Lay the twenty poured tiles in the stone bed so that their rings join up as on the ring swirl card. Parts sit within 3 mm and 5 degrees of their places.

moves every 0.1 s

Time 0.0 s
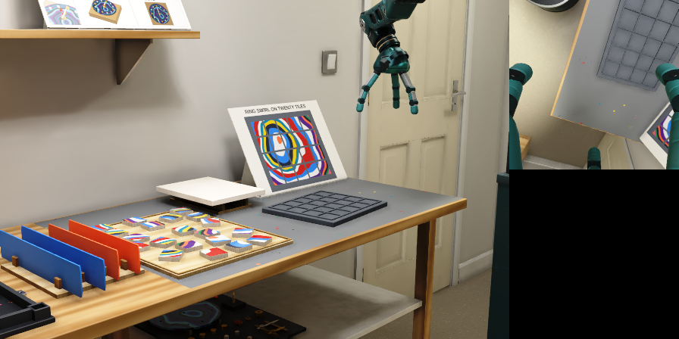C511 R595541706500600500440500580148t500416653i573542653m427542653e594463658

hold
R496504500500499501500t500506500i495497500m505497500
R489511499501496502500t500512500i490494500m510494500
R478522496501493503500i490494500m510494500
R466529493501490504500t500509500i491495500m509495500
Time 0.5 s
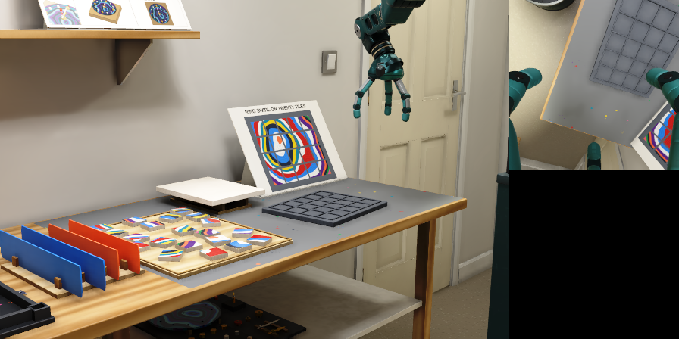C511 R589547705497600501435497576128t500427653i563536653m437536653e592466658

R456536486500487505500t500506500i491495500m509495500
R449538480499486505500t500505500i491495500m509495500
R451534476498488505500t500505500i491495500m509495500
R458528475497490504500t500507500i491495500m509495500
R462522476498491503500t500508500i491495500m510495500e480524485
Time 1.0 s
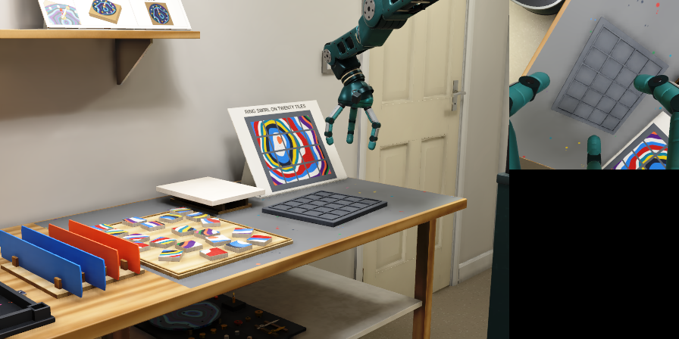C511 R565564694489599496420494560102t500437653i550529653m450529653e580478651

R459524471497489503500t500508500i490494500m510494500e481537475
R455525465497488504500t500508500i490494500m510494500e480536474
R452526459496487505500t500508500i490494500m510494500e479532472
R451523457497486506500t500508500i490494500m510494500e479525474
R453522454497486505500t500508500i495497500m505497500e480524471
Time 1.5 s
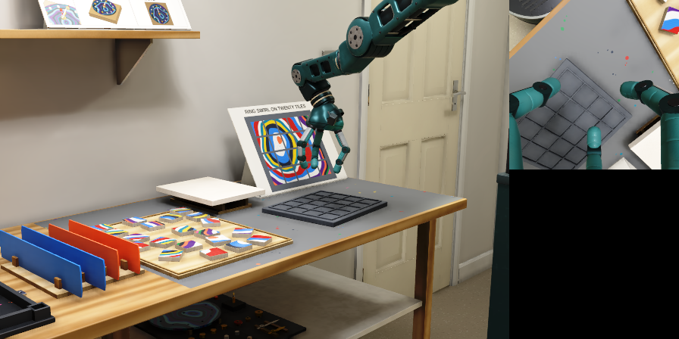C511 R544576676484598488410491543075t500448653i537521653m463521653e569495637

R454520453497486505500t500511500i495497500m505497500e480520471
R457518451497486505500t500512500e481518472
R459515453497486506500t500502499i495497499m505497499e483513474
R468511461497489505500t500511497i483490495m516490495e486508479
R478508472498492503500t500504500i499500500m501500500e490506486
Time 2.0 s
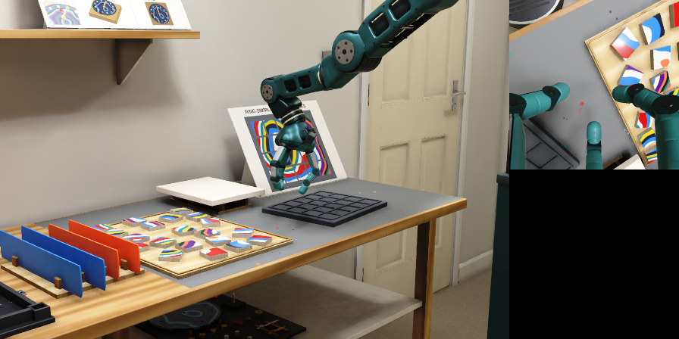C511 R522584651480596479403485521054t500460652i529516652m472516652e560502623

R489504486499496502500t500510498i492495497m508495497e495503492
R496502495t500499501i508505502m492505502e499501497
R500500500
hold
hold
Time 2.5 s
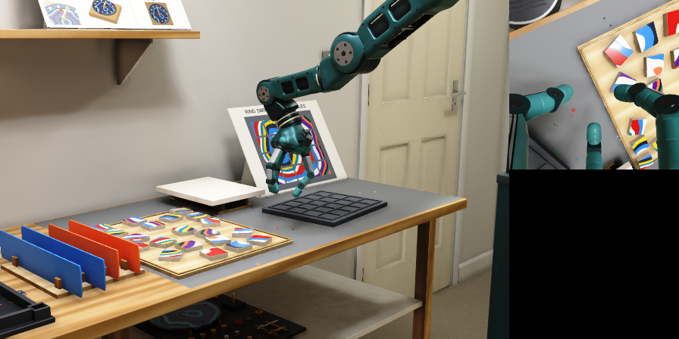C511 R519585648479595477403483517055t500464652i531518652m469518652e558503621

B504500506
B512500517
B522501532
R497502501 B531501546
B539502558
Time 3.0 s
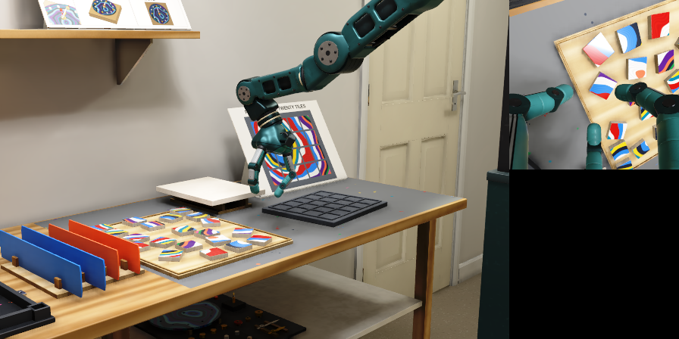C511 R505585644481595475402483508056t500464652i531518652m469518652e549503622

B545503567
R498500500500499500500 B550503573
B553504576
B553504577
B550504574
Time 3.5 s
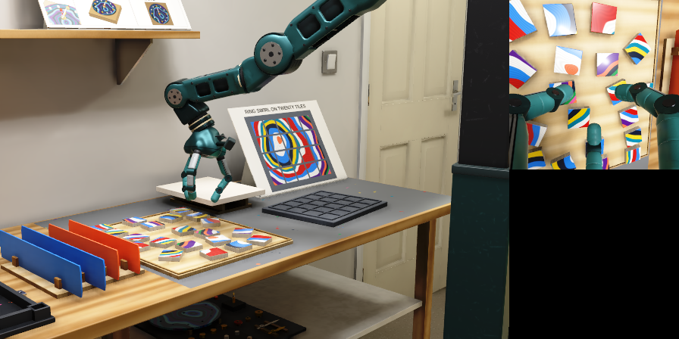C511 R467585629489595471404483480056t500464652i531518652m469518652e516504620

B546503567
B541502558
B534502549
B525501537
R502499500 B515501522
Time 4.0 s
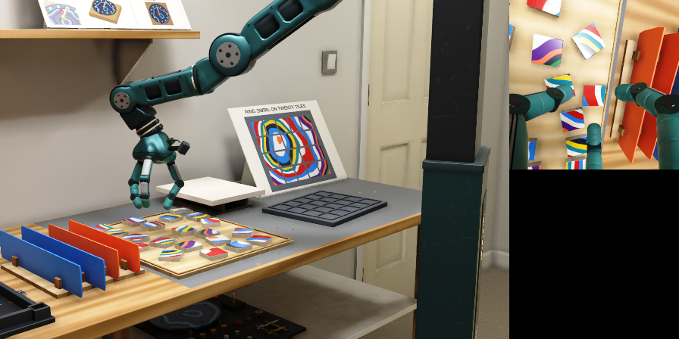C511 R445586614495595470408483463056t500464652i531518652m469518652e493503612

hold
R503499501500501500500
hold
hold
hold
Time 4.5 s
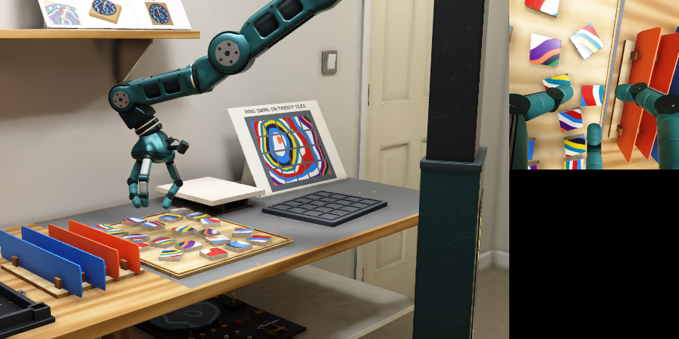C511 R444585613495595470409483463056t500464652i531518652m469518652e491503612

R498501500
hold
hold
hold
R501503502503499501500
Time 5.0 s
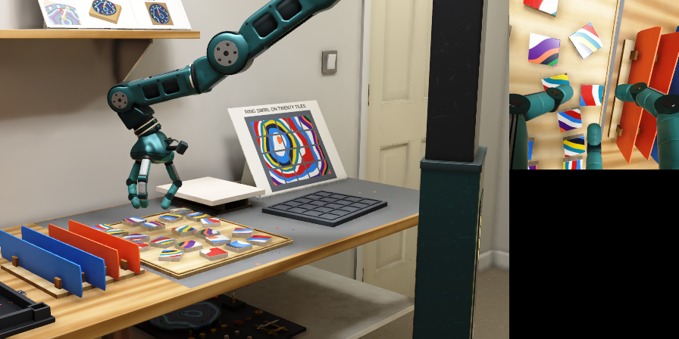C511 R444585613495595470409483463056t500464652i531518652m469518652e491503612

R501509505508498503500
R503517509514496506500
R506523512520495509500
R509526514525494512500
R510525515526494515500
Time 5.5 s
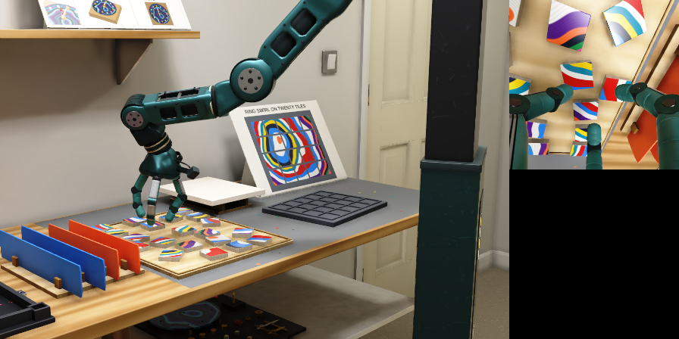C511 R446596620481598501415484450056t500464652i531518652m468518652e503517605

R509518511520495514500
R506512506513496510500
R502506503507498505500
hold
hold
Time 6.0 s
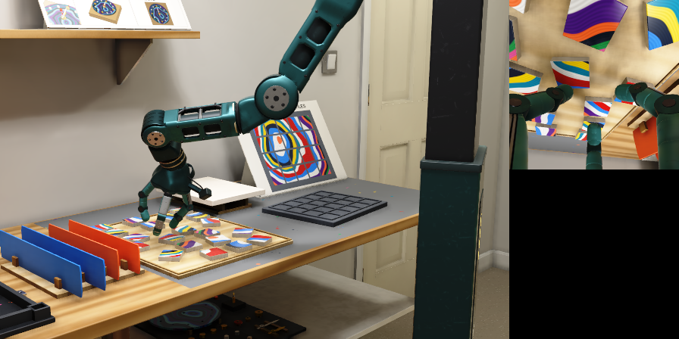C511 R448600623469594515419483443056t500464652i531518652m468518652e515525601

hold
R503496504499500500500
R506492509
R510494514
R511498516501500500500
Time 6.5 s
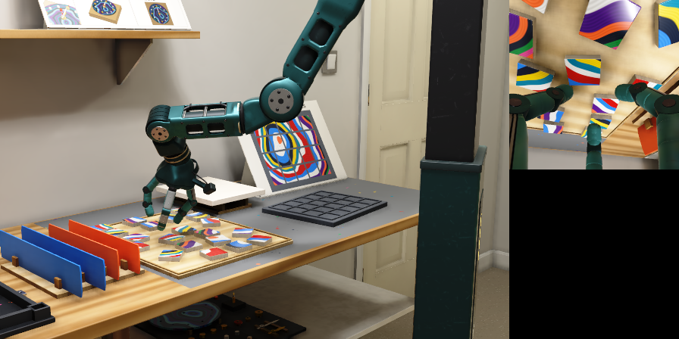C511 R450598627469594515419482443056t500464652i531518652m468518652e518527602

R508501511
R503501505
hold
hold
R500506499
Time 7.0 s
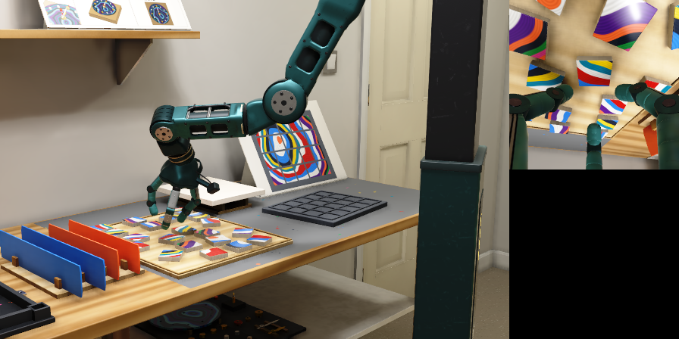C511 R452598629469594515419483443056t500464652i531518652m468518652e520528603

R499512499
R499515500
R499514500
R500512500500501500500
R500508500
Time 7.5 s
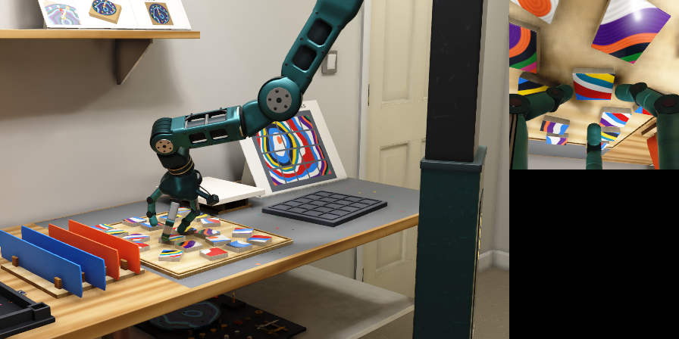C511 R451605629469594516419483444056t500464652i531518652m468518652e517526603

hold
R501501500
hold
hold
Rt500509500i492496500
hold
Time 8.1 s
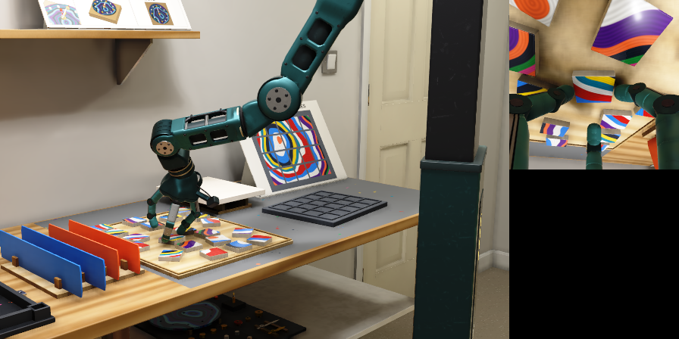C511 R452606629469594516419483444051t500468652i529517653m468518652e517526603

hold
Rt500504500
Rt500503500i496497499
Rt500504500i494496499
Rt500505500i492495498
Ri490494497
Rt500505499i489493496
Rt500506497i487493494
hold
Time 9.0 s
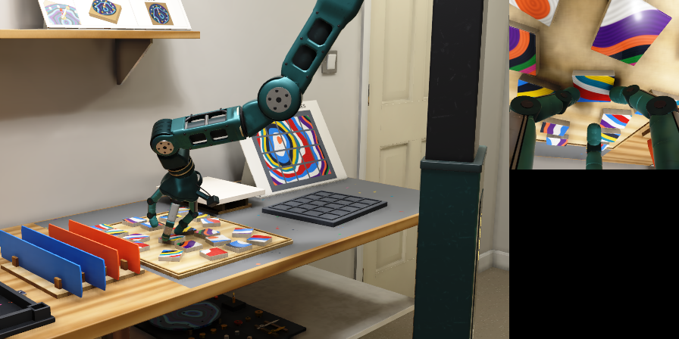C511 R452606629469594516419483444046t500472654i525515653m468518652e517526603

hold
R500495500
R501488502500502501500
R504481509502514505500
R509478517503527509500
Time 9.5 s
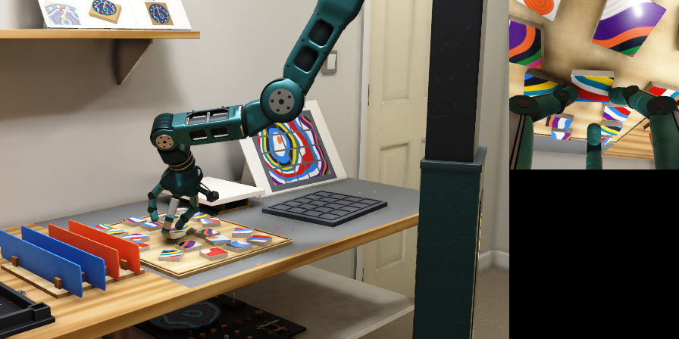C511 R452601631468593519415481450046t500470653i524514652m468518652e519527603

R513477523504536512500
R516477527505541513500
R517480528505542514500
R518483528504542515500
R519486528503542515500
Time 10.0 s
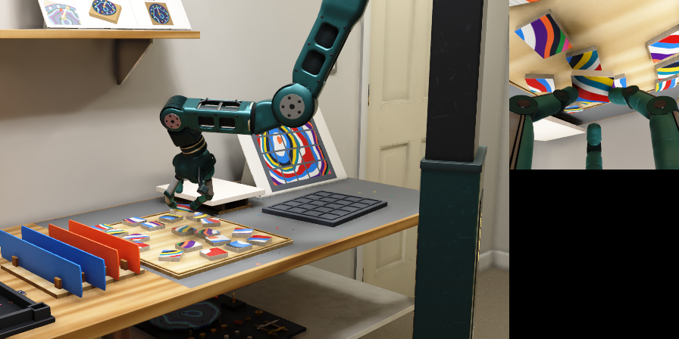C511 R460590645471583548409460514046t500470653i524514652m468518652e525530605

R520488528503542515500
R521492528502543514500
R523495527501543513500
R523496527501543513500
R524498526500543513500
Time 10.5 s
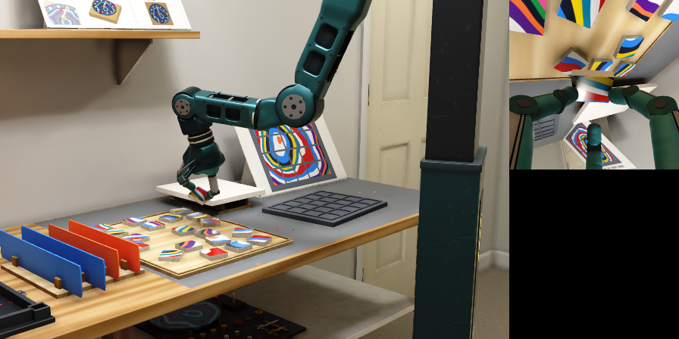C511 R472586660496576564455441567046t500470653i524514652m468518652e528530610

R524500525499543512500
R524501524499543512500
R524502523498543511500
R524502523497543510500
R524501524497544510500
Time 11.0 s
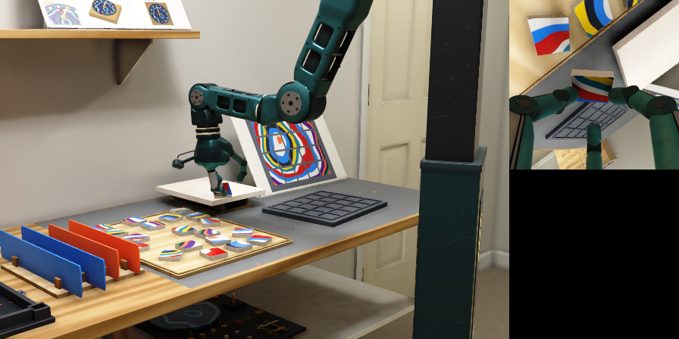C511 R485587672528581552528442576046t500470653i524514652m468518652e529529618

R524500524497544510500
R524500524496543510500
R525500524496543510500
R525500523496543509500
R524501522496543509500
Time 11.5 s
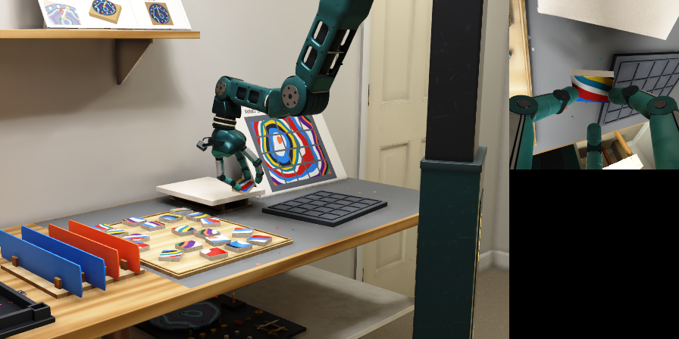C511 R498587684541590516583456533046t500470653i524514652m468518652e532527629

R524503522496543510500
R524504521496543511500
R524506520496543511500
R524508519496543510500
R523511518496543511500
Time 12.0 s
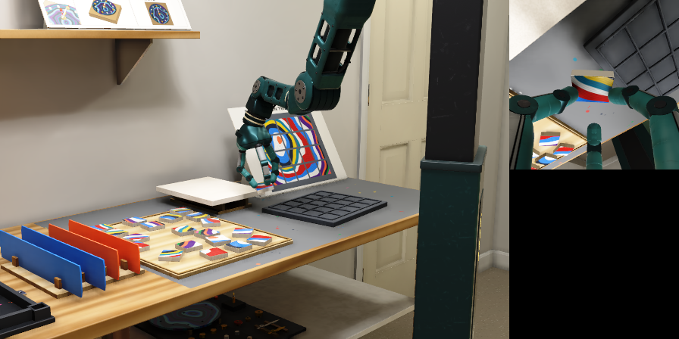C511 R510590694522596481589473464046t500470653i524514652m468518652e540525638

R522513516496543511500
R522515514496542511500
R519515513497539511500
R515513510498531509500
R510510506499522507500
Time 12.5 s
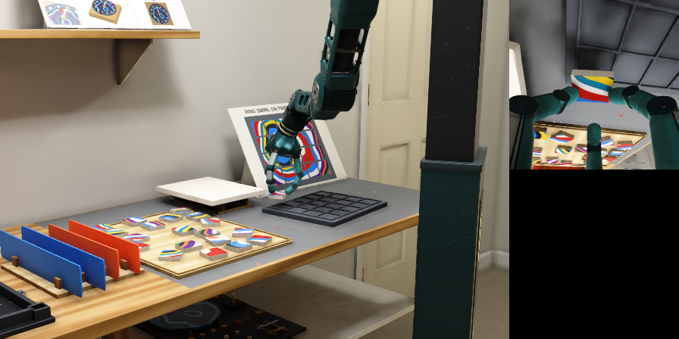C511 R519597701485595471549482415046t500470653i524514652m468518652e549526639

R505505503500511503500
hold
hold
hold
R501505500501499502500
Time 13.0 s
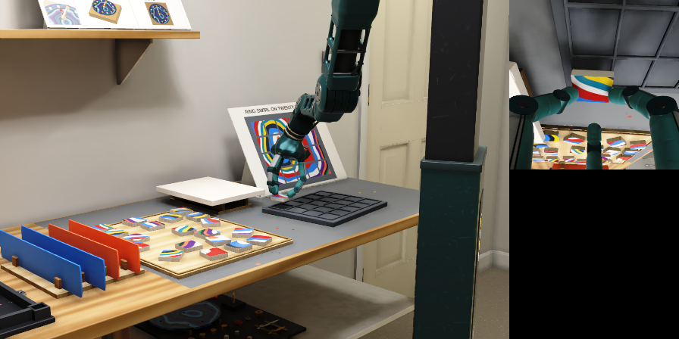C511 R520599702479594473541483410046t500470653i524514652m468518652e551527638

R502509500501499504500
R502511500
R501510501
R500508500
R500506500
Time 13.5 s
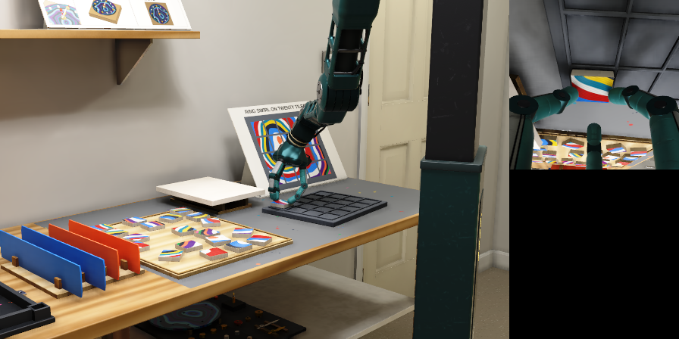C511 R521603702476593473542485410046t500470653i524514652m468518652e551526640

hold
hold
hold
Rt500501500i499500500
Rt500501500i500500501
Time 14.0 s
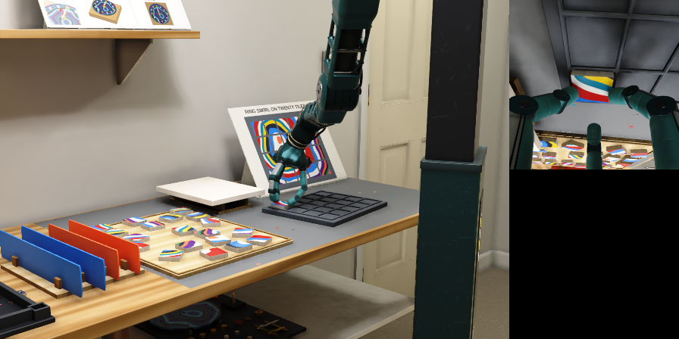C511 R521604702476593474542485410046t500470653i524514652m468518652e551526640

Rt500499500i501501500m499501500
R500498500t500498500i502501500m498501500
R500493500t500497500m497502500
R498487497499499501500t500493500i507504500m496502500
R488479483496490501500t500495499m498501500
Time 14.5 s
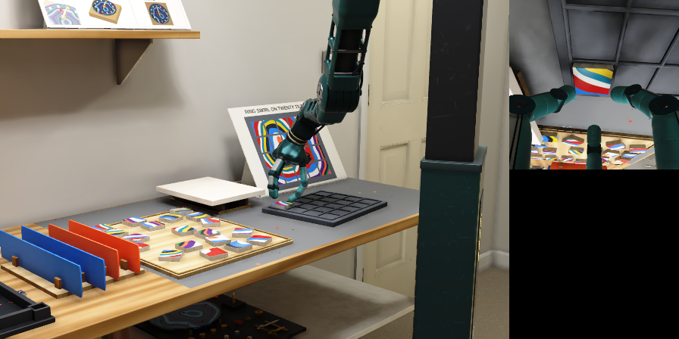C511 R520601701476593472543485411055t500465653i528516653m465520652e551526639

R476473467493479500500m501500500
R468475453492472499500m502499500
R465482443493471499500m503498500
R464491437496472500500
R466497435498473500500
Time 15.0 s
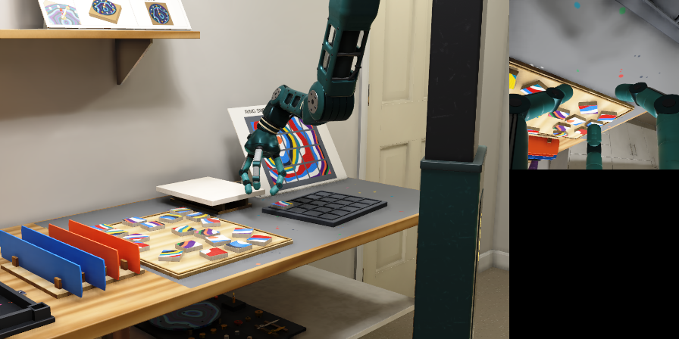C511 R504591673495590457579477443057t500463652i532518653m468519652e546530629

R467499434500474501500
R468499434501475502500
R469501434502475503500
R470505434503475504500
R473512435503476503500
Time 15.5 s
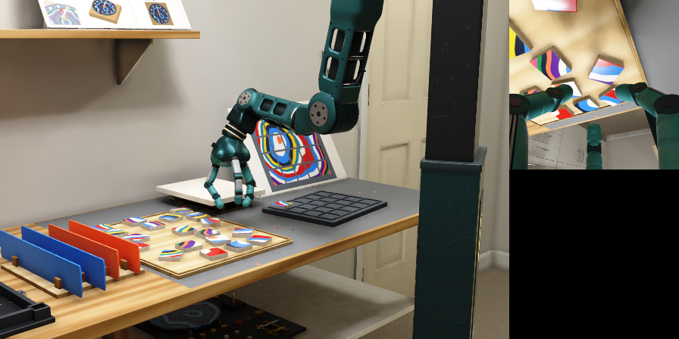C511 R489592639511592463597482483057t500463652i532518653m468518652e546535612

R477519440504478502500
R483520455503484501500
R489518470502489501500
R495511486501495501500
hold
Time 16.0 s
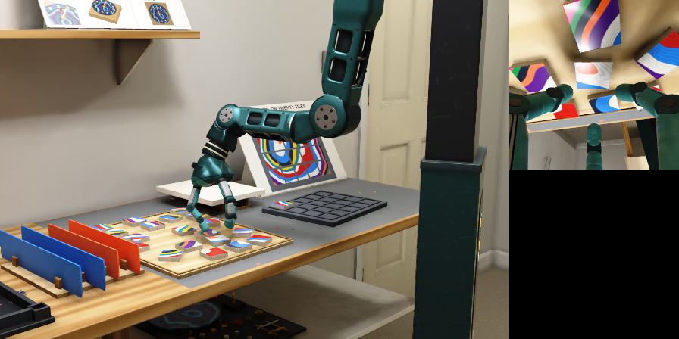C511 R483600622518594471598482503057t500463652i532518653m468518652e546536605

hold
hold
hold
R499505500
R498509500501501501500
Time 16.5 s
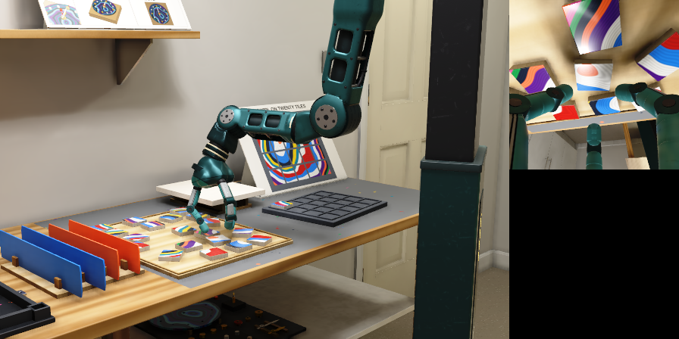C511 R483602622517594470599483503057t500463652i532518653m468518652e546536605

R498511500
R499511500500500500500
R500508500
R500506500
hold
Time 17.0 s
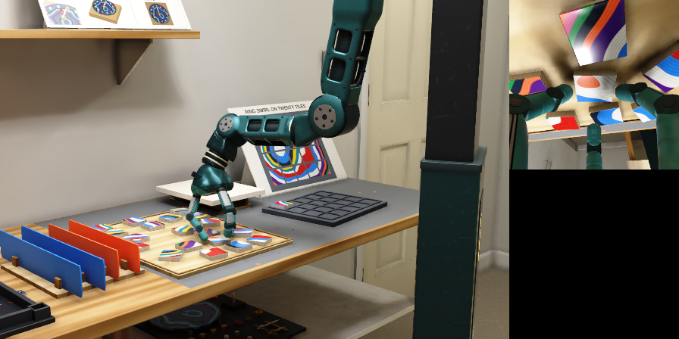C511 R483606623517594471599483503057t500463652i532518653m468518652e546535606

R500501500
hold
hold
Rt500509500i492495500
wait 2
Rt500504500i493496499
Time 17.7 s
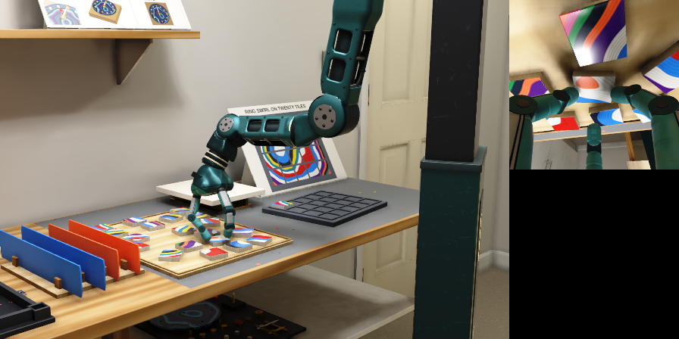C511 R483606623517594471599483503047t500471652i526515653m468518652e546535606

Rt500504500i492495498
Rt500505500i490495497
Ri489494496
Rt500506499i488493495
Rt500506498i486492494
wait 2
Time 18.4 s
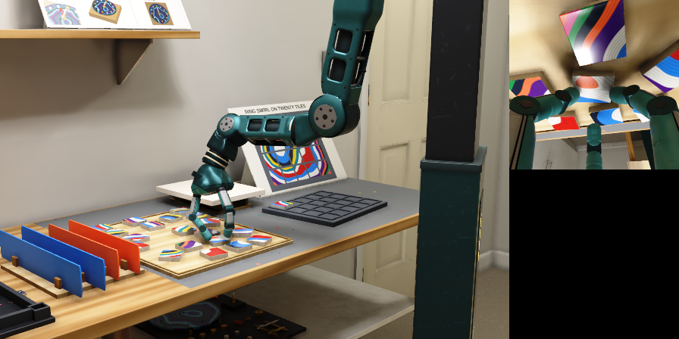C511 R483606623516594471599484502046t500472653i525515653m468518652e546535606

R500494500
R502486504500501500500
R508477519500506499500
R515473535500511499500
R522472549500515498500
